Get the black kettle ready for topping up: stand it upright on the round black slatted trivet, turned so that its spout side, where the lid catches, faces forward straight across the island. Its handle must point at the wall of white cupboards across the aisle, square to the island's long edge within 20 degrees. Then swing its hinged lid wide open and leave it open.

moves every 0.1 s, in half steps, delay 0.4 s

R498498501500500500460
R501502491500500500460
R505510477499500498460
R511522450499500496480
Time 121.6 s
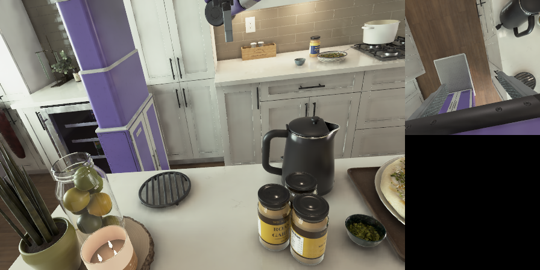C529 R519541496500600500493500400110e591488538

R518536420500500494500
R523546404499500492500
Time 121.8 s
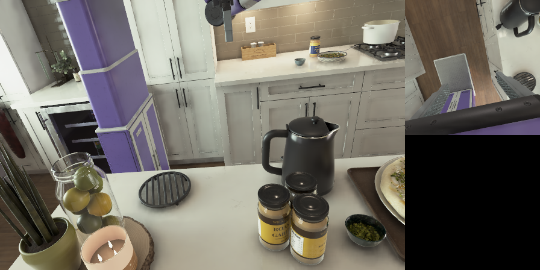C529 R519541495500600500493500400093e591488538

R524548397497500491500
R524548395497500491500
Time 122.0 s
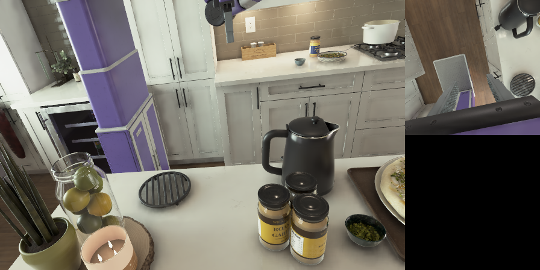C529 R520543492501600500493500400062e591489537

R525550392497500491500
R525550392497500491500
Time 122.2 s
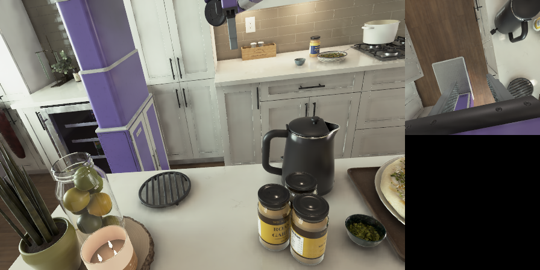C529 R522548482503600501493501400062e588491532

R525548392497500491500
R525548392497500491500
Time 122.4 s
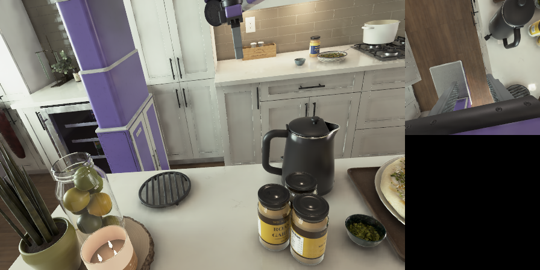C529 R525554470507600500493501400062e585494527

R525550392497500491500
R525554399497502491500
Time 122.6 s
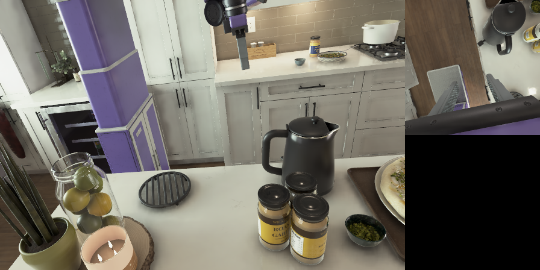C529 R528560458510600500493501400062e581498521

R524558409495506491500
R523560429496508493500
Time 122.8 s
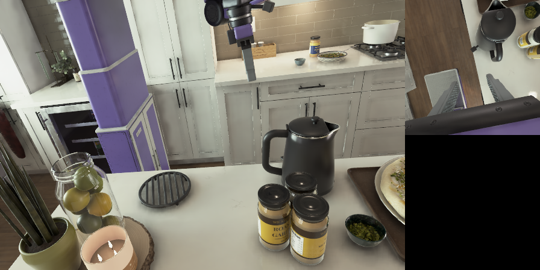C529 R531565446513599500493501400062e575501515

R520560453496510495500
R515550476497512497500
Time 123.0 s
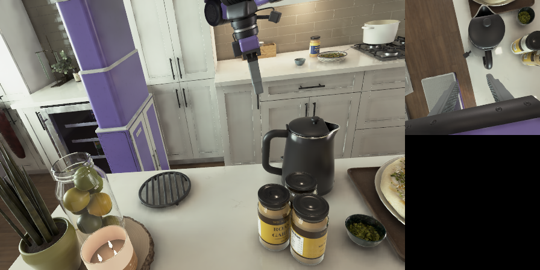C529 R533571434516599500493502400062e568505509

R508532491497508499500
R502514499497504499500
